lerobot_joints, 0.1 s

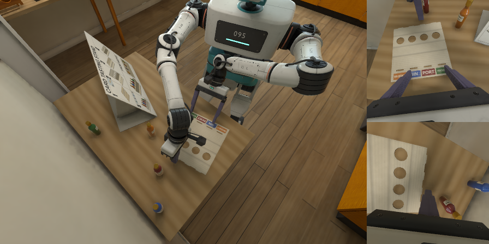R joints 95 0 -106 40 -83 75 -45, 659 -54 32, 21 -2 -98, 97 -9 21, 0. L joints 104 6 -106 118 66 -80 111, 407 -30 35, 50 -5 -87, -10 -100 0, 110. Torso joints 243. Base. Camera 831 79 718, -45 -23 -87, -43 90 -1
{"right_j1.pos": 95.3, "right_j2.pos": -0.4, "right_j3.pos": -106.0, "right_j4.pos": 39.6, "right_j5.pos": -82.7, "right_j6.pos": 75.4, "right_j7.pos": -44.6, "right_grip.pos": 0, "left_j1.pos": 103.9, "left_j2.pos": 6.5, "left_j3.pos": -106.3, "left_j4.pos": 118.3, "left_j5.pos": 66.1, "left_j6.pos": -79.8, "left_j7.pos": 111.1, "left_grip.pos": 86, "t1.pos": 242.8, "forward.pos": 0.0, "left.pos": 0.0, "turn_left.pos": 0.0}

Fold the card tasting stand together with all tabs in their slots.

{"right_j1.pos": 94.4, "right_j2.pos": -0.1, "right_j3.pos": -106.4, "right_j4.pos": 40.3, "right_j5.pos": -83.2, "right_j6.pos": 74.4, "right_j7.pos": -44.1, "right_grip.pos": 0, "left_j1.pos": 102.3, "left_j2.pos": 6.0, "left_j3.pos": -107.8, "left_j4.pos": 117.8, "left_j5.pos": 63.9, "left_j6.pos": -79.3, "left_j7.pos": 111.9, "left_grip.pos": 86, "t1.pos": 242.8, "forward.pos": 0.0, "left.pos": 0.0, "turn_left.pos": 0.0}
